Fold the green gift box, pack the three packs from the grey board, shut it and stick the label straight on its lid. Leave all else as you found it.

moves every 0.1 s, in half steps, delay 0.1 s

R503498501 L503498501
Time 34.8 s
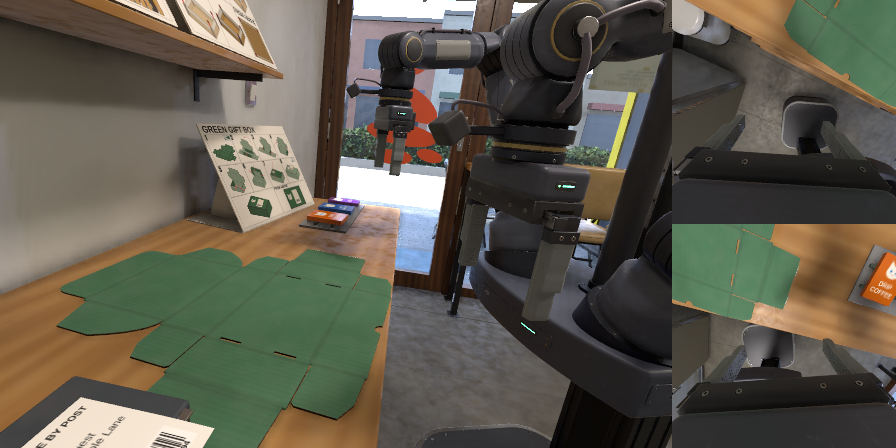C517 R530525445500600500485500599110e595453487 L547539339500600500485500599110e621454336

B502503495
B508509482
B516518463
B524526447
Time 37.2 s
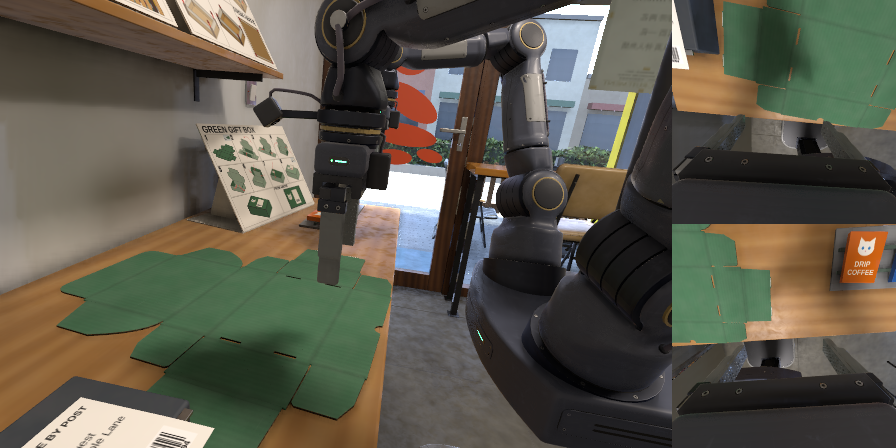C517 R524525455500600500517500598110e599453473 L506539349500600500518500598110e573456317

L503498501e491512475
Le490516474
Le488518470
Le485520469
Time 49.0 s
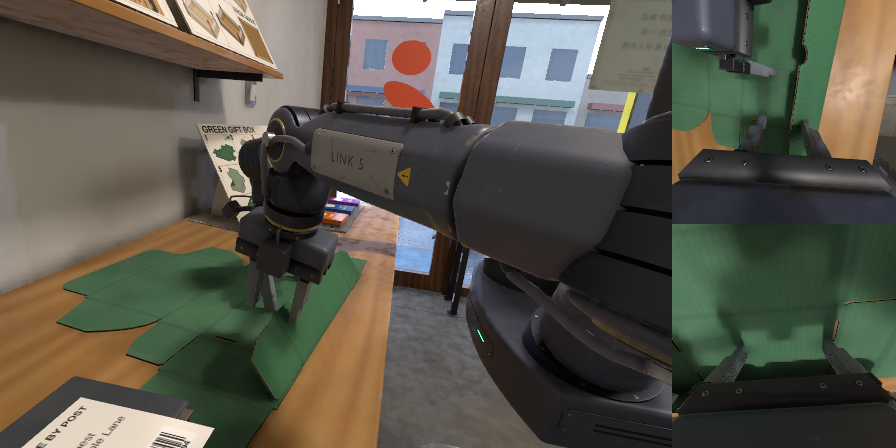C517 R487576394520598494529500596109e530512453 L485565360485597521594520474050e540510286

L482536508
L485532506502500504500
hold
hold
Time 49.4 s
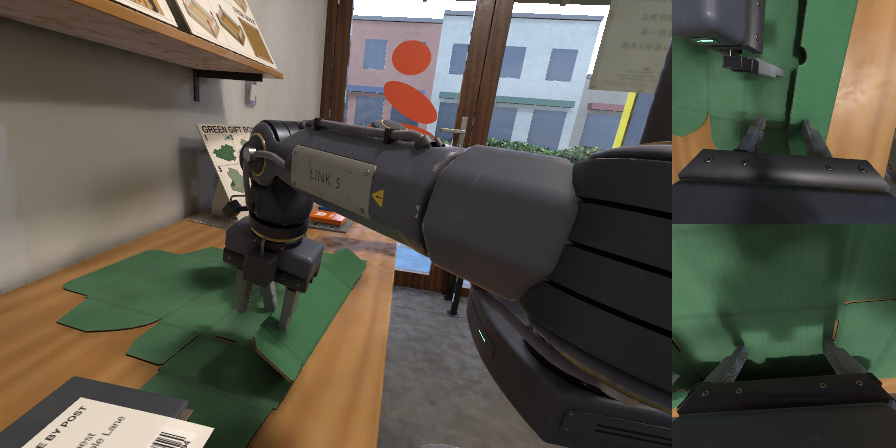C517 R487576394519598494529500596109e530512453 L482568361487597521595518474051e537513287

hold
hold
hold
hold
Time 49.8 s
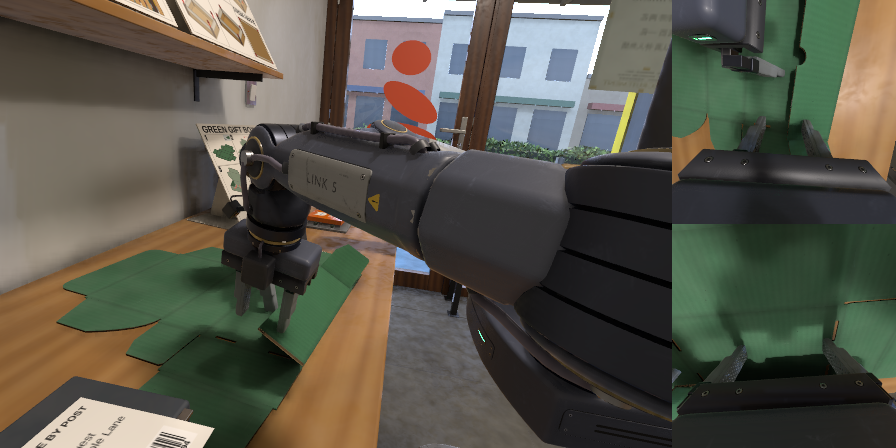C517 R487576394520598494529500596109e530512453 L482568361487597521595518474051e537514287

hold
hold
hold
hold
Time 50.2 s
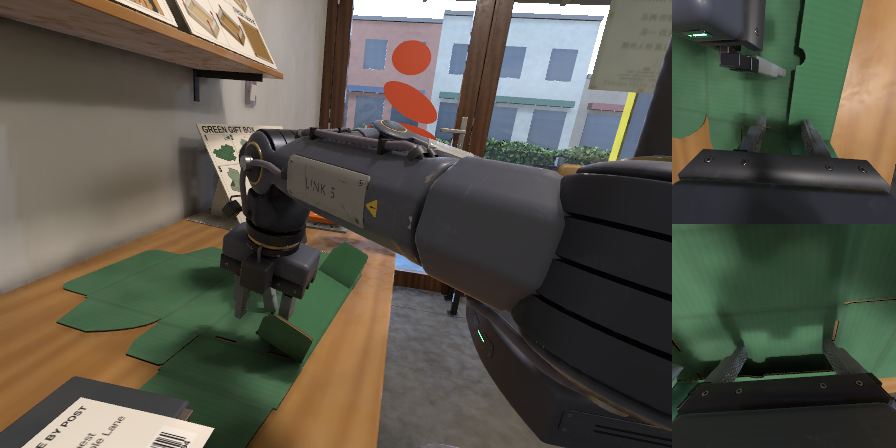C517 R487576394520598494529500596109e530512453 L481570361487597521595519474051e537514287

R512526500502498495500
hold
L499504503
L507488501
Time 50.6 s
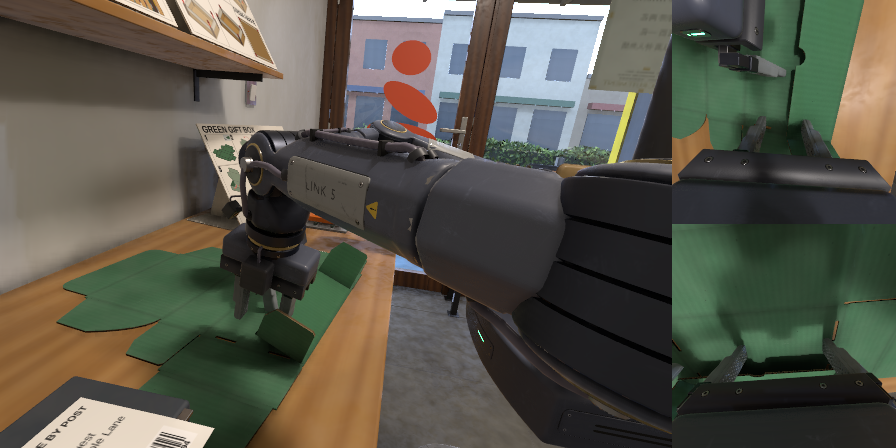C517 R487576394520598494529500596109e530512453 L481570361486597521595519474051e537514287

L520468496
L536458491496500505500
L546456488490498503500e528460489
L530460488494486497500e517468498
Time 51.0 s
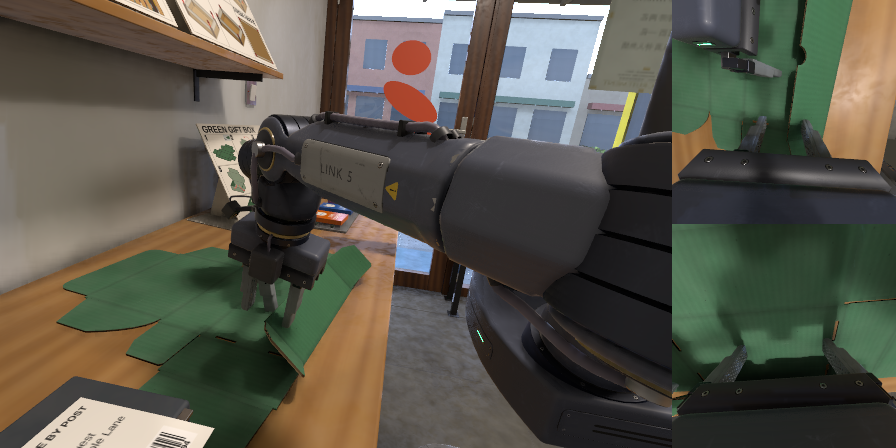C517 R487576394520598494529500596109e530512453 L485564360485597521594520474050e541510285

L509460491500474491500e506476506
L492462490504466486500
L489464492504464486500
L484474491502466487500
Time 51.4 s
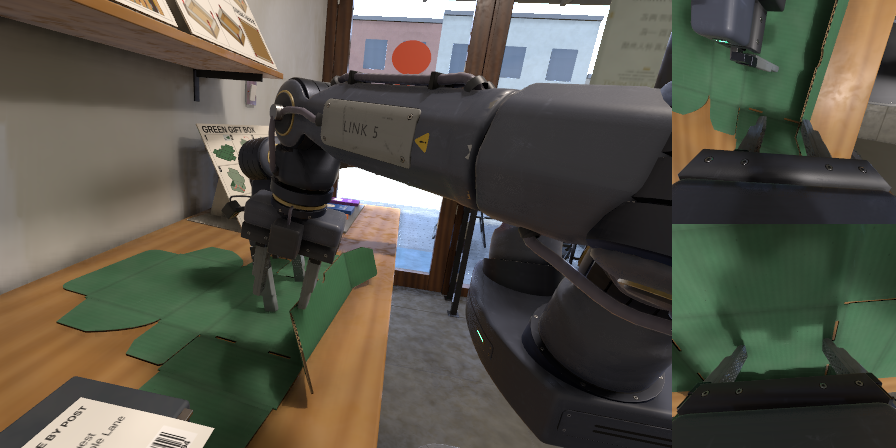C517 R487576394520598494529500596109e530512453 L488556357488598517599514492050e543503286

L479484491502466487500
L470496491501464490500
R512526500501498497500 L464504493500464491500e477504520
R512526500503498501500 L459508493500464491500e474510519
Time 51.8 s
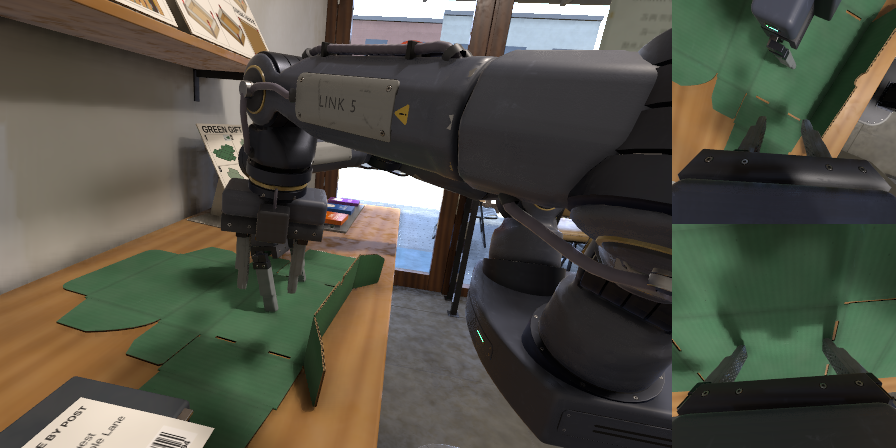C517 R487576394520598494529500596109e530512453 L483553356492598516599506514050e541501289

R512528500505498504500 L459510493500464491500
R512528500504498507500 L459510493498464492500
R512528500505498509500 L459512493498464492500
R512528500504498507500 L457510492498464492500
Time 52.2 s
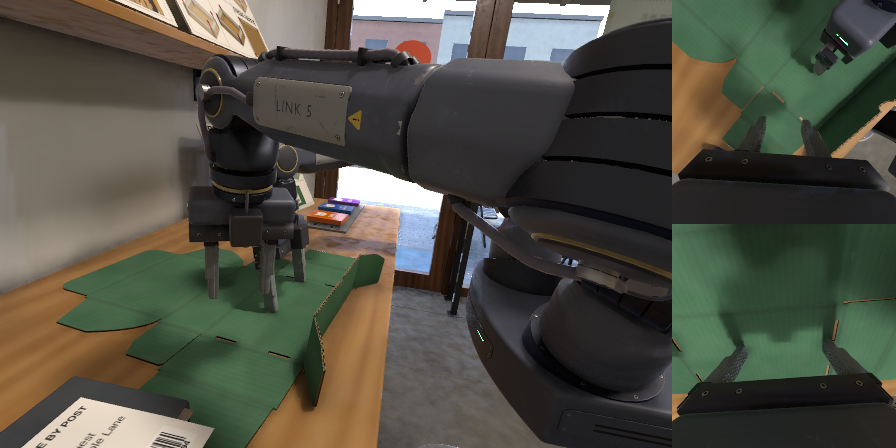C517 R487576394515599496529500596109e530510455 L475555354495599514592500539050e536502293

R512528500504498507500 L458510491498464492500
R512528500504498507500 L460514494499464494500e472518524
R512528500504498507500 L463518495499464494500
R512528500504498507500 L466524496499464494500
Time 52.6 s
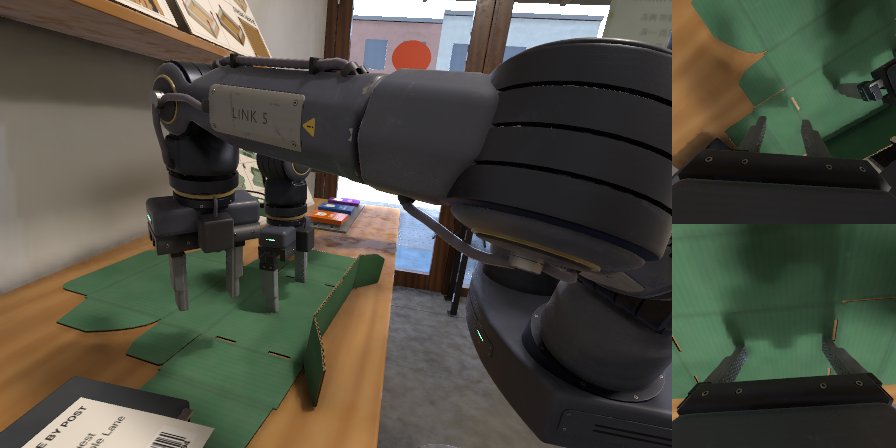C517 R487576394505600499529500596109e532506456 L465558352498599511577495564050e529505300

R512528500504498507500e497508504 L467526498497464495500
R512526500504498507500e496510502 L470530499495464496500
R512526500504498507500 L470530500495464496500
R510526501504498507500 L472532499497464495500
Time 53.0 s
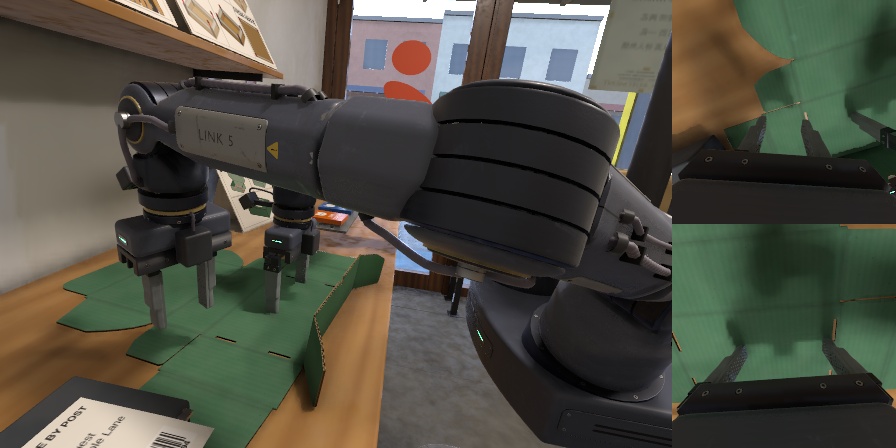C517 R487576394497600501529500596109e533504458 L458564351499600509558493581050e524508305

R510526501504500507500 L470532500497464495500
R510526501505500504500 L471532498495464496500
L472530499495466496500
L484520500498478496500
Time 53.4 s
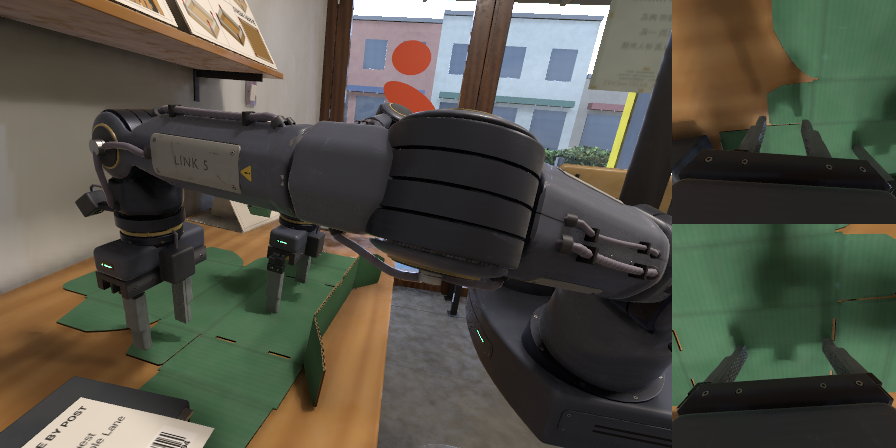C517 R487576394491600503529500596109e533502458 L453570351501600507537493593050e521511310

hold
hold
hold
L501498502
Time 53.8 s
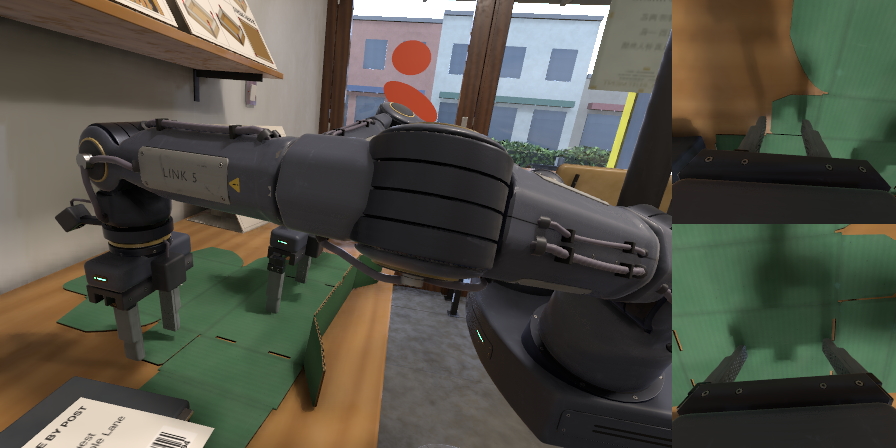C517 R487576394491600503529500596109e533502458 L450573351502600506528493596050e519513313

hold
L499506503
L496518505499502503500
L495522507499504503500
L499514507
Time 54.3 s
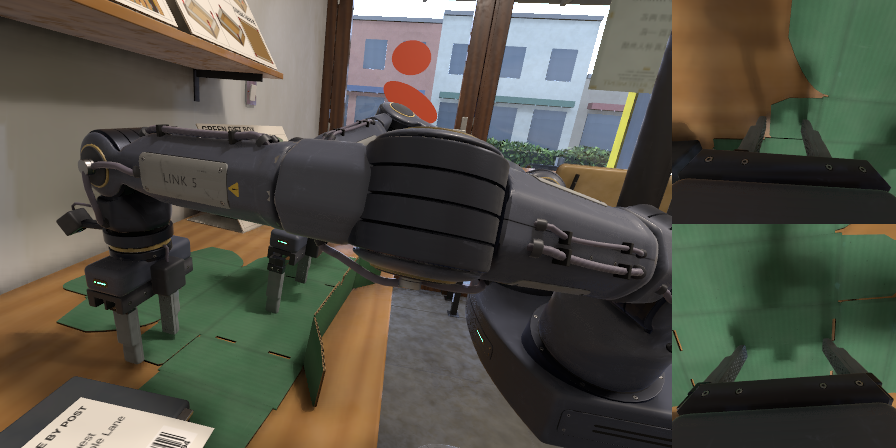C517 R487576394491600503529500596109e533502458 L450575352502600506529494596050e519513313

L502504508
L504502511
L505498513
L504492511e497504504
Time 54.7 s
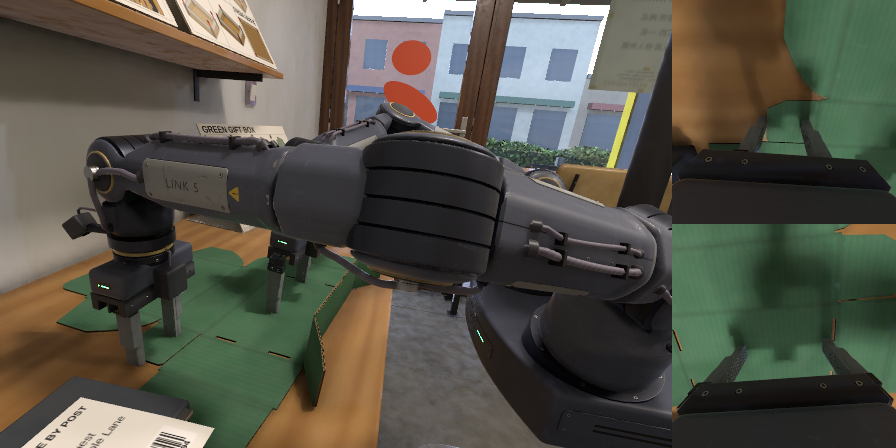C517 R487576394491600503529500596109e533502458 L450576353501600505530495595051e518514314

L504484511e499500503
L505478513e498494505
L506474515e498494505
L507472517
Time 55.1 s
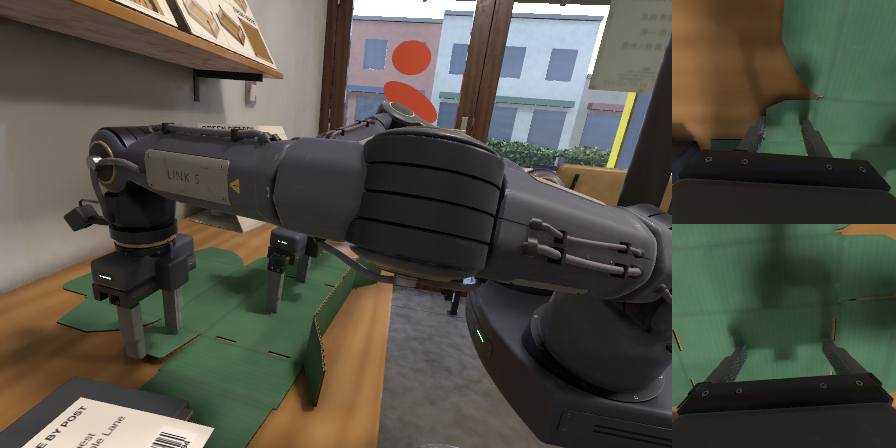C517 R487576394491600503529500596109e533502458 L450573353501600505529495595052e518513314

L508472518
L508470523
L505482513505500497500
L499500494510500497500
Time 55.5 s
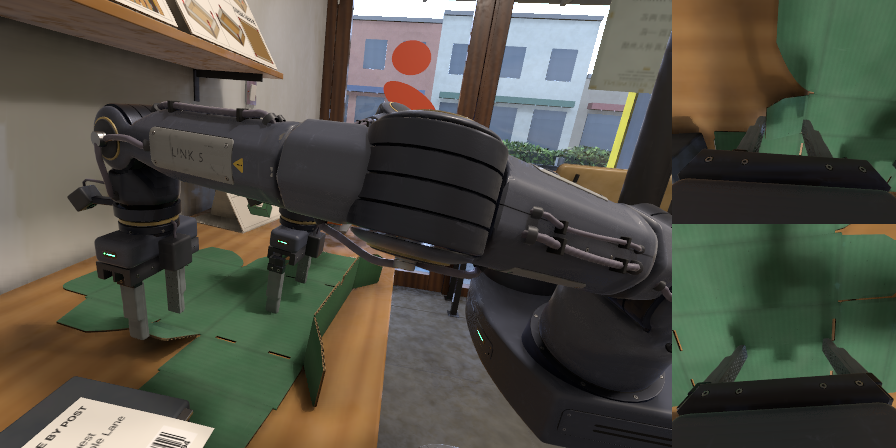C517 R487576394491600503529500596109e533502458 L450567355501600505529495595051e519510315

L496526480513500495500
L496546480516500496500
L500544496511500496500
L505522509506500499500
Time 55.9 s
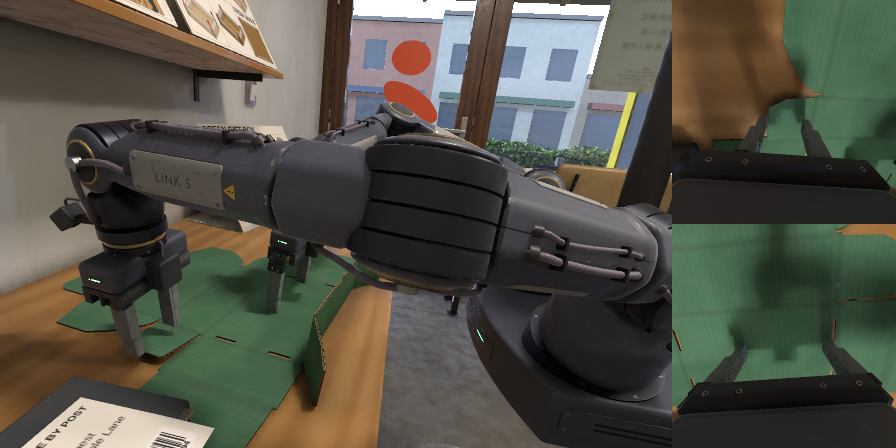C517 R487576394491600503529500596109e533502458 L449574352504599513529486595050e519514313

L505496518
L506482515
L504470516499500498500
L502464524499502494500
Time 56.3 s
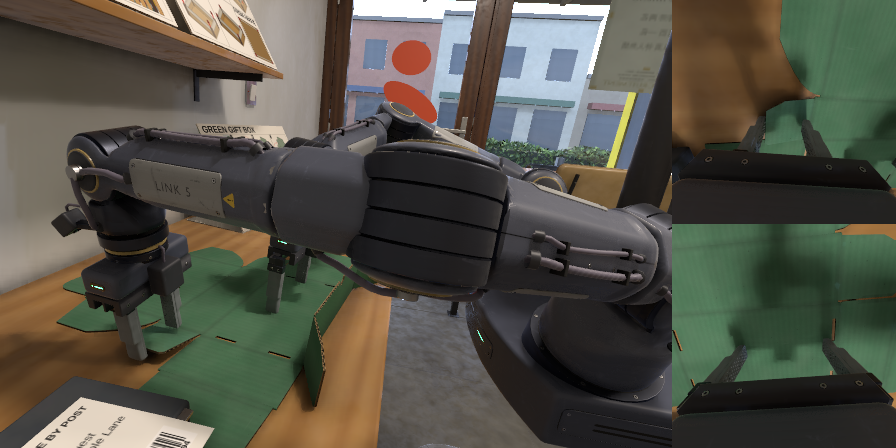C517 R487576394491600503529500596109e533502458 L450572354504599514529485595051e519514313

L501458534495502491500
L500456546486502492500
L500460550480502493500e477490583
L502472545476502493500
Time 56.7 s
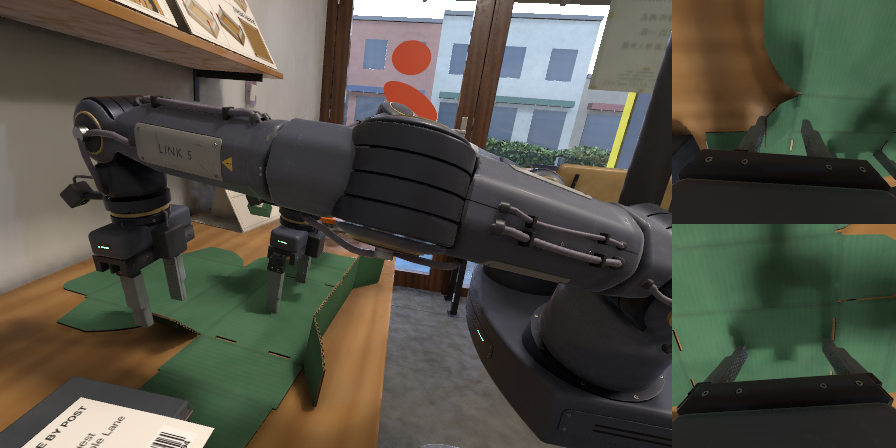C517 R487576394491600503529500596109e533502458 L450565360510599507529490595050e516512321

L503486530479502495500
L502492515487500498500
hold
hold
